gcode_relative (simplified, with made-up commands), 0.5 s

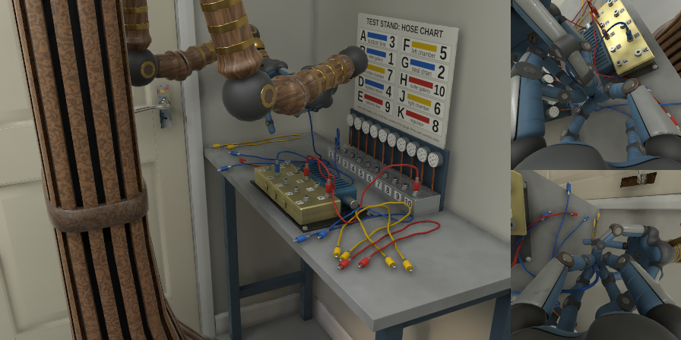R 503 193 1060, -20 80 -56, 59 56 59, 10, tips 0 -15 179, 14 0 179, 0 14 179, -16 0 179. L 499 213 1036, 18 -69 -71, -97 -25 0, 0, tips 0 10 163, 116 0 177, 0 -8 162, -116 0 177. Camera -202 -1204 1485, 35 86 -38, 92 -39 -3

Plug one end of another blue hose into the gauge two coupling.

T1 G91 G1 X0.0 Y0.0 Z0.0 A0.0 B0.0 C0.0 S0.0
T1 M100 (thumb) 0.0 5.6 -4.0
T1 M100 (index) -7.7 -0.1 -6.5
T1 M100 (middle) 0.1 -7.6 -6.3
T1 M100 (ring) 7.3 0.0 -6.5
T2 G91 G1 X-0.6 Y2.4 Z-1.7
T2 M100 (thumb) 0.0 9.4 6.5
T2 M100 (middle) 0.2 -14.5 10.4
